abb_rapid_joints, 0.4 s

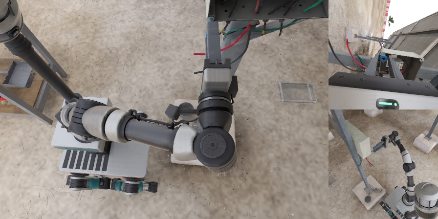R joints 33 35 26 40 80 106 15, 527 60 1118, -2 100 0, -5 0 100, 35. Torso joints 18. Camera 465 -306 1498, -8 41 -91, 100 8 -5
MoveAbsJ [33.2,34.9,26.0,39.8,79.9,106.3,15.4], vmax, fine, tool0;
g_MoveTo 35.4;
Set_torso [17.5];

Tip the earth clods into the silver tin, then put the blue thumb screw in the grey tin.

MoveAbsJ [32.7,34.7,24.5,40.0,81.0,106.7,79.6], vmax, fine, tool0;
